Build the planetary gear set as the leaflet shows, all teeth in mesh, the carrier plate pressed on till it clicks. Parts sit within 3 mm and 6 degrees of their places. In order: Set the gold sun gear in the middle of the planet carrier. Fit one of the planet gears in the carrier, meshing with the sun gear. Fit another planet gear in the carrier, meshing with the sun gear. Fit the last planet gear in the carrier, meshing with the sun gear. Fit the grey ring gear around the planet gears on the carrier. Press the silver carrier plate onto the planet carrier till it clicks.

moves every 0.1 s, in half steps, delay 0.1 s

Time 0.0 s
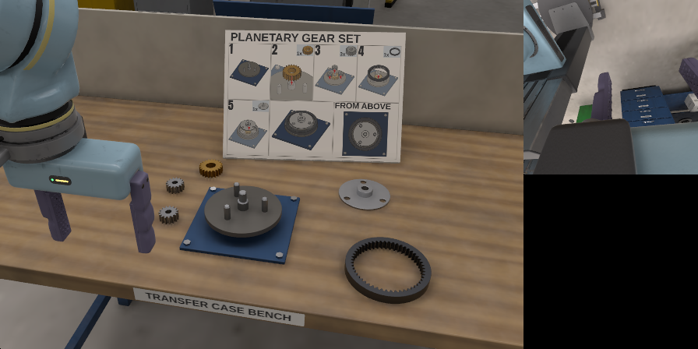C534 R458576337499600500598501481072e378516350

hold
B500495500
B500482500
B500467500
B500457500
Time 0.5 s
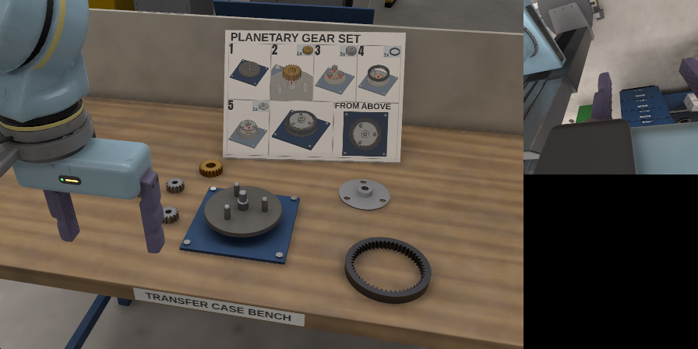C534 R463576336500600500598500481072e381516349

B500456500
B500465500
B500482500
hold
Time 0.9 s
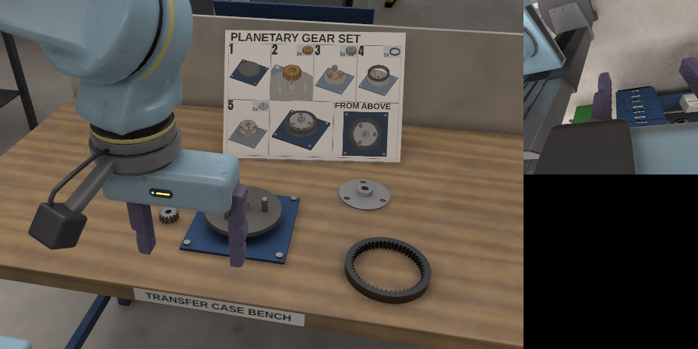C534 R480577333499600500598501481072e398516346

hold
hold
hold
hold
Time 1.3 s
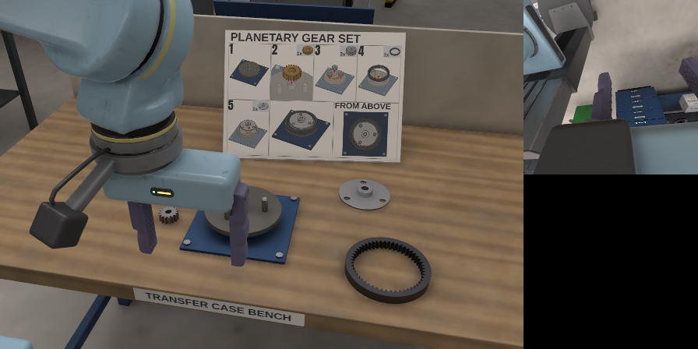C534 R479576333499600500598501481072e399516346

R497508514500498500495
R497518532500496500500
R494530560500494500500
R492540581500492500500
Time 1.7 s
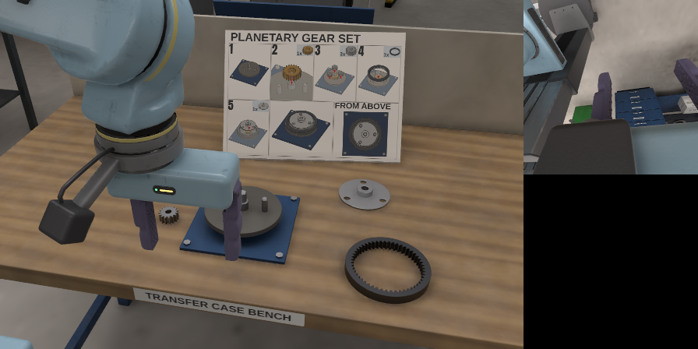C534 R479579338499600500599501483067e399516346

R490546594500490500500
R490548594500490500500
R489550596500490500500
R489550597500490500500
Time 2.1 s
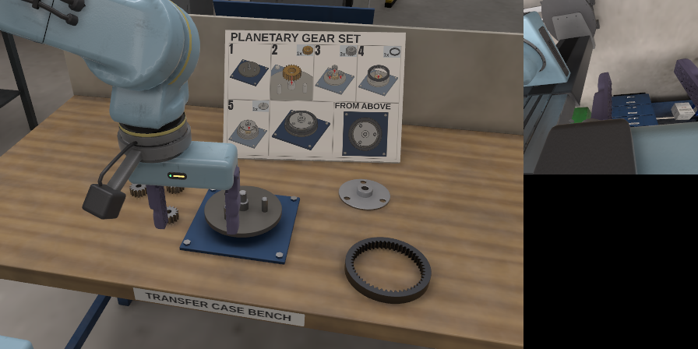C534 R477589358499600499600501490067e399516349

R489550597501490498500
R489548596501490498500
R489546596502490501500
R489548596502490501500
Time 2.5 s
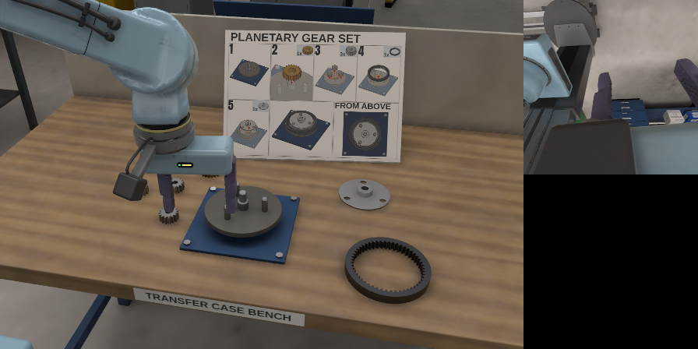C534 R474601382499600500600501499067e405517354

R490548598500490500500
R490546598500490500500
R490548598501488498500e550518530
R489546596501488498500
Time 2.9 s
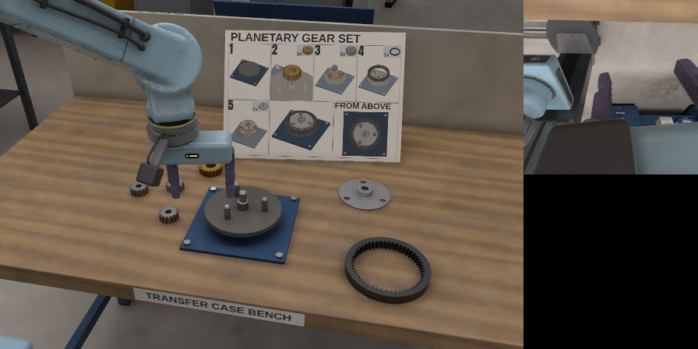C534 R472610401499600499600501506067e412520359

R489546596502490501500
R489546597502490501500
R489546596501490498500
R490544598501490498500
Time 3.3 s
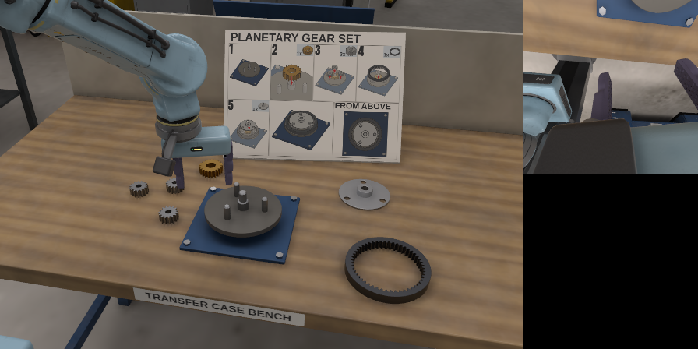C534 R470621421499600500599501514067e423525368

R490544598500490500500
R490544598500490500500
R489544597500490500500
R489542597502490501500
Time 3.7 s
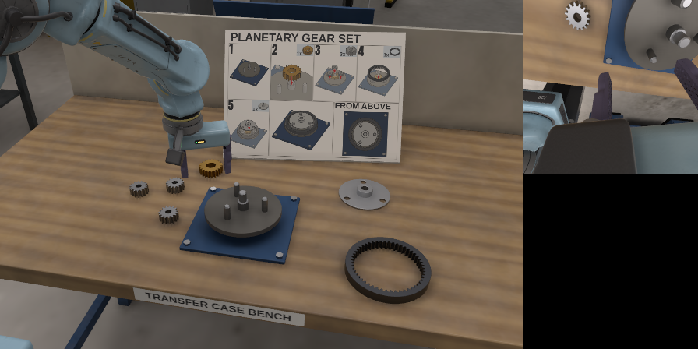C534 R468630443500600499598500522067e431534383

R489542600503490499500
R489542600501490498500
R489540600500490500500
R489540600500490500500
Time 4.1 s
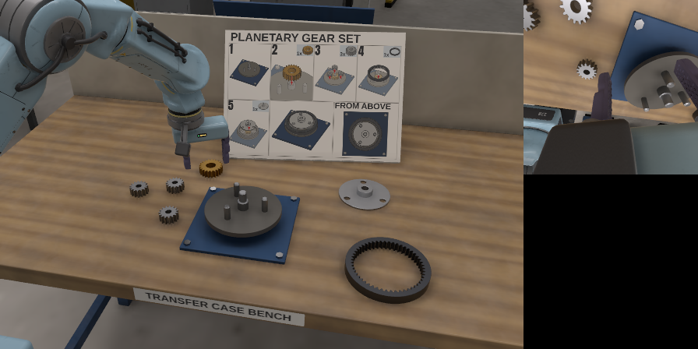C534 R465639465500600499596500529067e436545399

R490538598501490498500
R490534594503490499500
R493524571502492501500
R496514543500496500500
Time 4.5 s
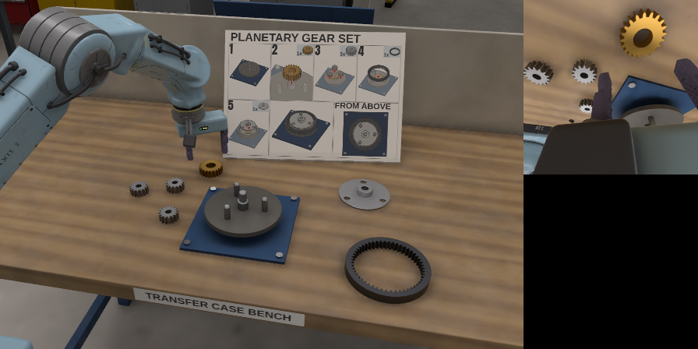C534 R463647485500600500593500536067e436560415

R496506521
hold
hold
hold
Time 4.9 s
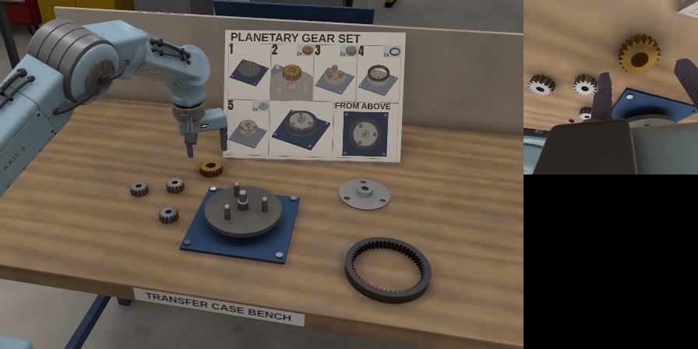C534 R463649489500600500593500537067e435566419

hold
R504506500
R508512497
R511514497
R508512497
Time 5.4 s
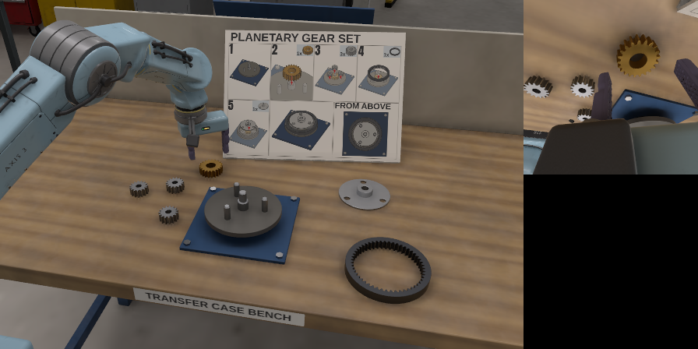C534 R464650489500600500593500537067e436566419

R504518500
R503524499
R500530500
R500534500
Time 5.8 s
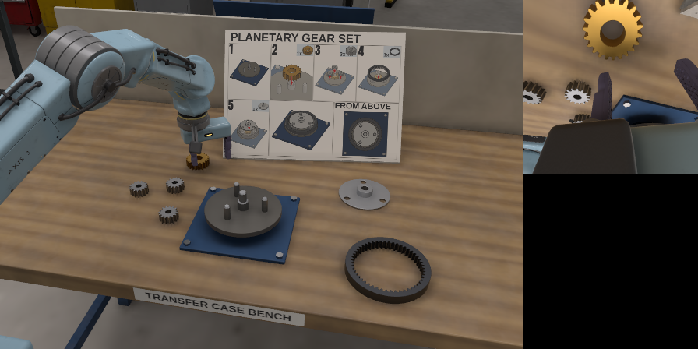C534 R465656489500600500593500537067e438569420

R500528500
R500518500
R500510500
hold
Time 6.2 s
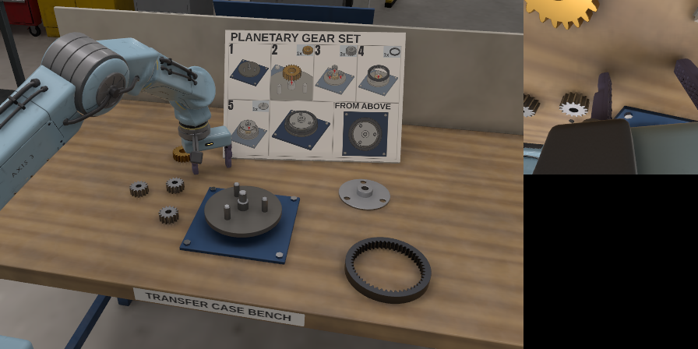C534 R465660489500600500593500537067e438571421

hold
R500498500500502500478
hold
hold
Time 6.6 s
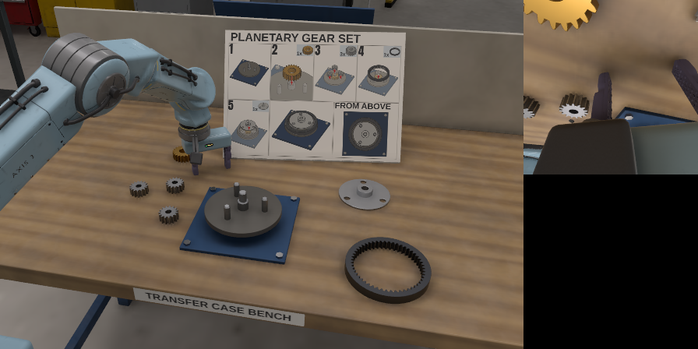C534 R465660489500600500593500537060e438571421

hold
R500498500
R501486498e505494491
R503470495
